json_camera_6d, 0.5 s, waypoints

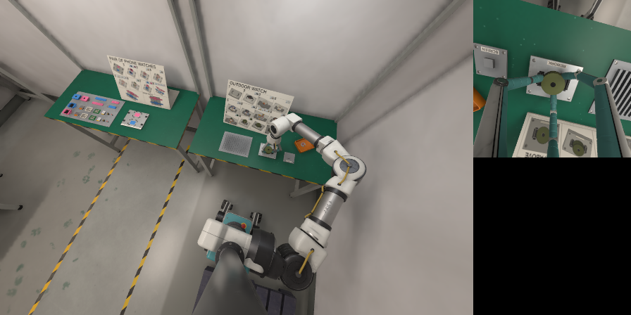R 219 -53 1072, 1 36 93, -85 -49 20, 44, tips 0 -27 198, 27 13 199, -23 17 199. Camera 1764, -1 -36 -93
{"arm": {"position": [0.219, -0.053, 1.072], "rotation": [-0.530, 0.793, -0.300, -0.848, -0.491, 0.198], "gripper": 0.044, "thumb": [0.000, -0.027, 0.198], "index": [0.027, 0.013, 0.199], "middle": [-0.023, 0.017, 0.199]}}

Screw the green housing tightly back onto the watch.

{"arm": {"position": [0.217, -0.053, 1.072], "rotation": [-0.633, 0.724, -0.274, -0.774, -0.588, 0.234], "gripper": 0.029, "thumb": [0.000, -0.011, 0.194], "index": [0.004, 0.003, 0.191], "middle": [-0.004, 0.001, 0.191]}}
